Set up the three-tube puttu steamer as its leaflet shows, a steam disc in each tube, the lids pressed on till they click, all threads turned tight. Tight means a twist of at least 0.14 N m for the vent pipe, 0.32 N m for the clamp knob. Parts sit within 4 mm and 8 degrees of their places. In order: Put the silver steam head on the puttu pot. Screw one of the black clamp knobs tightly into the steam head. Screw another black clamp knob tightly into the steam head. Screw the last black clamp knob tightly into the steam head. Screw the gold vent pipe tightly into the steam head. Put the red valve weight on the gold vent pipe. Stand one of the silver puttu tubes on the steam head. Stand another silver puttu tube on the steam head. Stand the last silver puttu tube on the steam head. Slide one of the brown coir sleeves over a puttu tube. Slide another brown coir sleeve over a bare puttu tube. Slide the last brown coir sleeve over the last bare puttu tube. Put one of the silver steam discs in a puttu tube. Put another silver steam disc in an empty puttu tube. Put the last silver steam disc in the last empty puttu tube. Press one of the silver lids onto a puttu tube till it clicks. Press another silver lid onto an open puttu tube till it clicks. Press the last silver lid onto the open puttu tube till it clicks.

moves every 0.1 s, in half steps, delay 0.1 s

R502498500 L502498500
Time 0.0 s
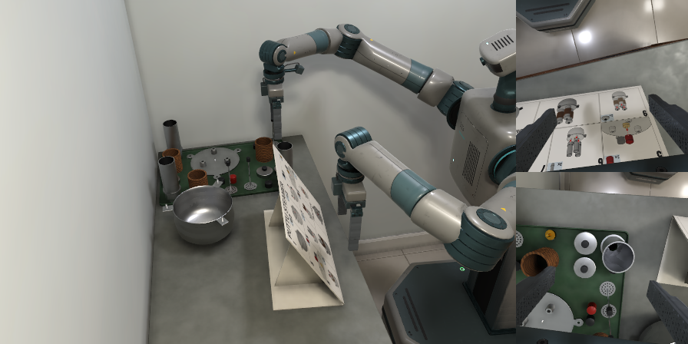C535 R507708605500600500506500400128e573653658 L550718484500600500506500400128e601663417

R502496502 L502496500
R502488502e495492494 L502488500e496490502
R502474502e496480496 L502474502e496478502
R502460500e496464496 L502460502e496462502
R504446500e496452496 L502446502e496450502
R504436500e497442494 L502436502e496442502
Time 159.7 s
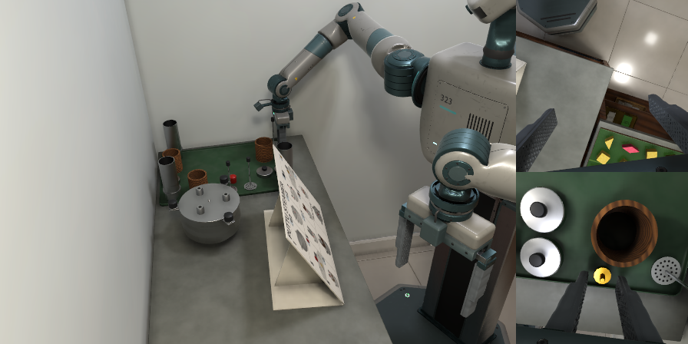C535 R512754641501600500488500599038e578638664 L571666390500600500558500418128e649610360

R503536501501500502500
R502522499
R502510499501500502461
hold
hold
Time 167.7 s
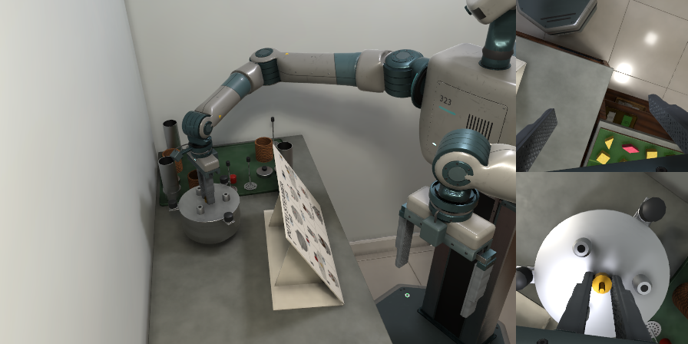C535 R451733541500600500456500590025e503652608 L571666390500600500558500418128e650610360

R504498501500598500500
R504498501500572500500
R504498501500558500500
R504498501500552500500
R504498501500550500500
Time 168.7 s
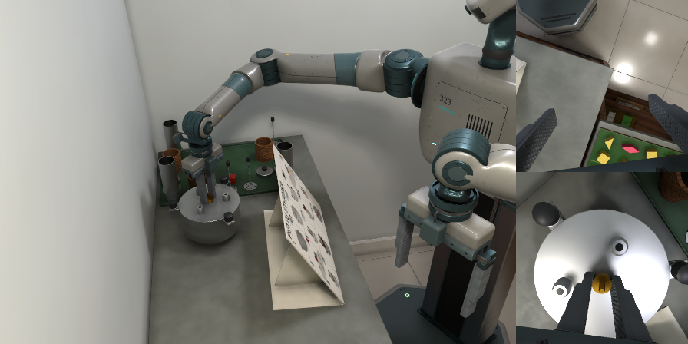C535 R451733542500600500569500572025e503652609 L571666390500600500558500418128e650610360

R504498501500656500500
R504498499500644500500
R504498499500600500500
R504498499500556500500
hold
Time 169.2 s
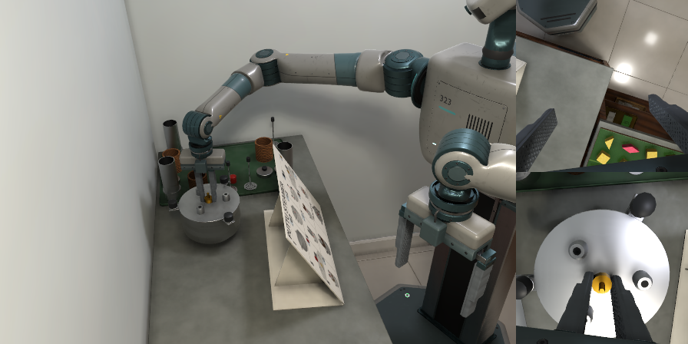C535 R451733542500600500599500489025e503653609 L571666390500600500558500418128e650610360

hold
hold
hold
R502498499500452500512
R502498499500404500500
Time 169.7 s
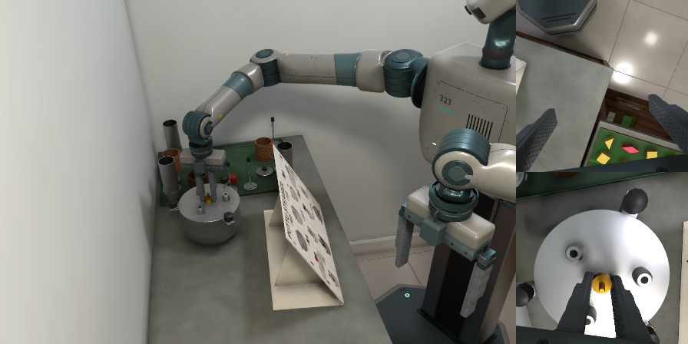C535 R451733542500600500599500484025e503653609 L571666390500600500558500418128e650610360

R502498499500364500500
R502498499500350500500e496494493
R503496501500346500500
R502496499500344500500
R503498501500342500500
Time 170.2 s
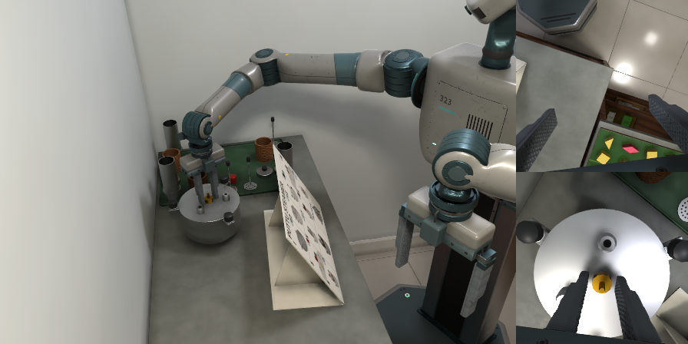C535 R451733542500600500574500567037e503652608 L571666390500600500558500418128e650610360

R502498499500342500500
R502498499498342501500
R502496499498344501500e496494495
R502496499498344501500
R502496499500344500500
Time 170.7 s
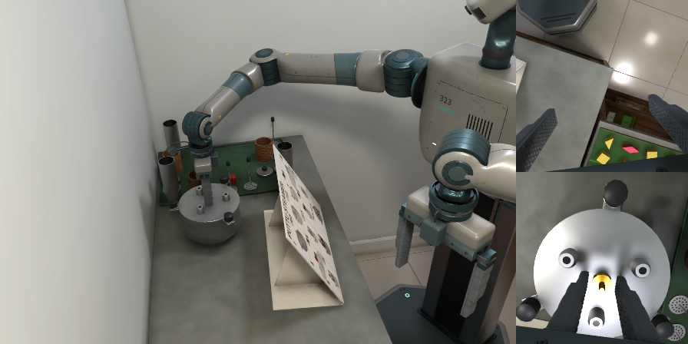C535 R451733542500600500487500599037e503652608 L571666390500600500558500418128e650610360

R502498499500342500500
R502498499500342500500
R502498499500342500500
R504498499500344500500
R504498501500344500500e496496493
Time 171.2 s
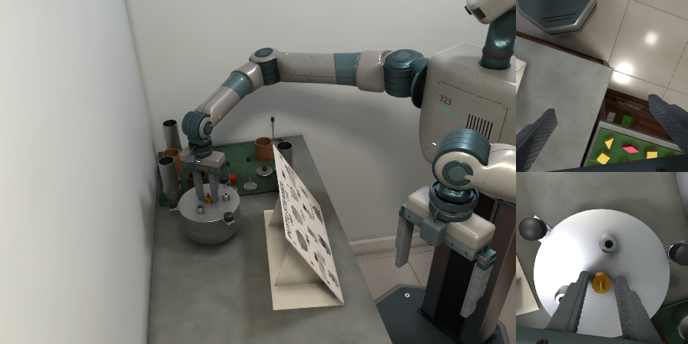C535 R451733541500600500404500527037e503651608 L571666390500600500558500418128e650610360

R504498501500344500500
R503496501500342500500
R502496499500342500500
R502496499500342500500
R504498499500342500500
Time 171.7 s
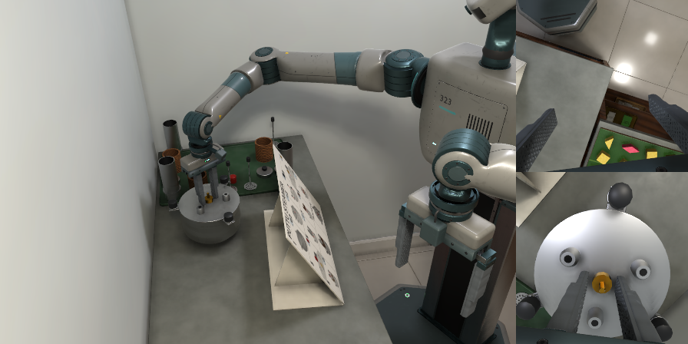C535 R451733542500600500430500428037e503651608 L571666390500600500558500418128e650610360

R504498501500344500500e496498493
R503498501500344500500
R503496501500350500463
R503498501500420500500
R502498499500512500500
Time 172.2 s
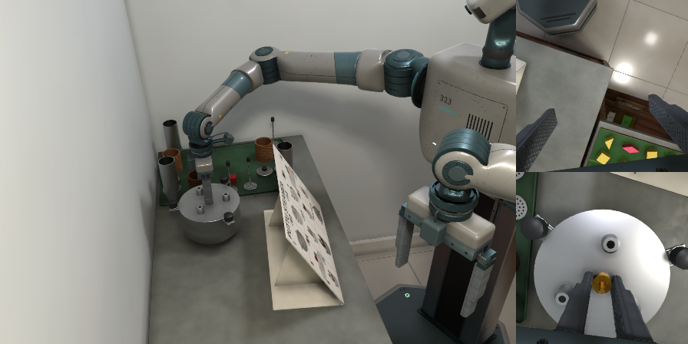C535 R452733542500600500527500404026e503651609 L571666390500600500558500418128e650610360

R502498499500594500500e496496493
R502498499500636500500
R502498499500650500500
R502498499500654500500
R502498499500656500500
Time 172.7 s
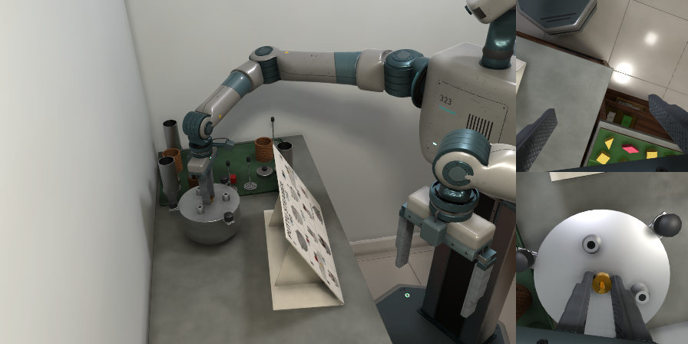C535 R452733541500600500465500406026e503650608 L571666390500600500558500418128e650610360

R502498499500658500500
R502498499500658500500
R503498501500658500500e496500493
R503498501500646500500
R503498501500616500500
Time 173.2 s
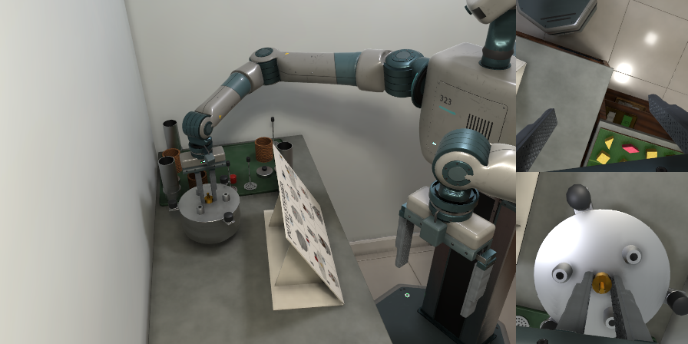C535 R451733541500600500401500485026e503651608 L571666390500600500558500418128e650610360

R503498501500586500500
R503498501500564500500
R503498501500556500500
R503498501500552500500
R503498501500554500500
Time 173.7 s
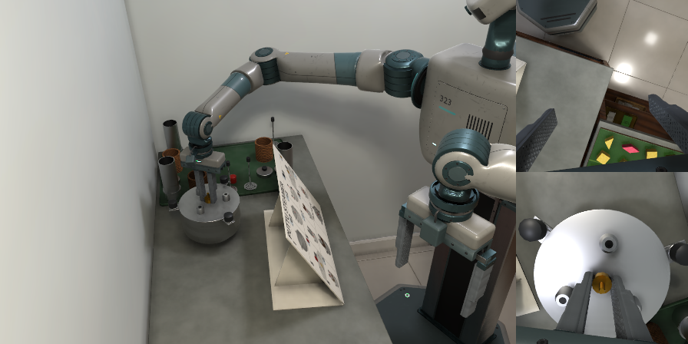C535 R451733541500600500409500541026e503651608 L571666390500600500558500418128e650610360

R503498501500580500500
R503498501500612500500
R503498501500638500500
R503498501500650500500e495502491
R503498501500654500500
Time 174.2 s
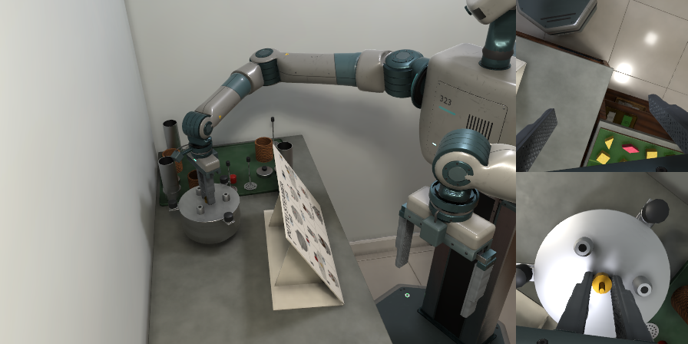C535 R451733541500600500453500588026e503652609 L571666390500600500558500418128e650610360

R503498501500656500500
R503498501500658500500
R504498501500658500500
R504498501500640500500e496500493
R504498501500610500500
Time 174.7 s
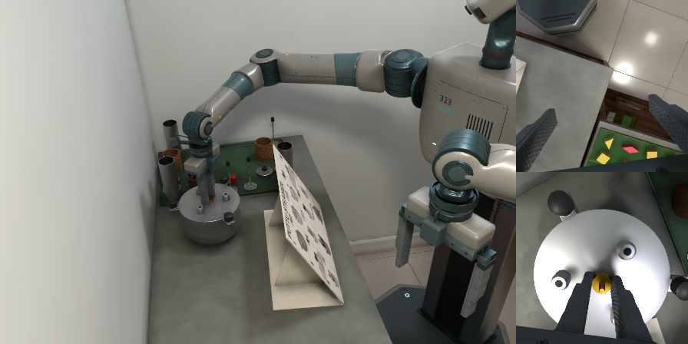C535 R451733542500600500554500584026e503652609 L571666390500600500558500418128e650610360

R504498501500580500500
R504498501500562500500
R504498501500554500500
R504498501500552500500
R504498501500558500500
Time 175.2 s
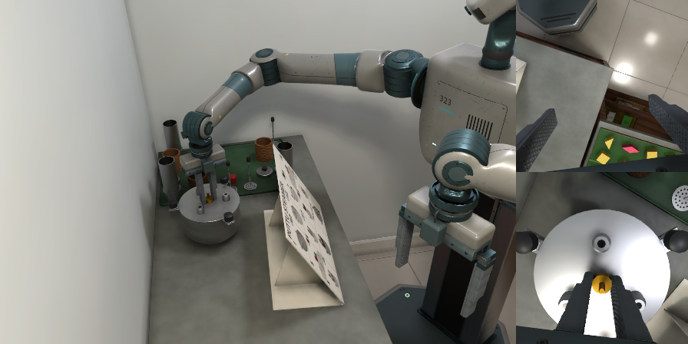C535 R451733542500600500589500545026e503652609 L571666390500600500558500418128e650610360

R504498501500586500500
R504498499500608500500
R504498499500594500500
hold
hold
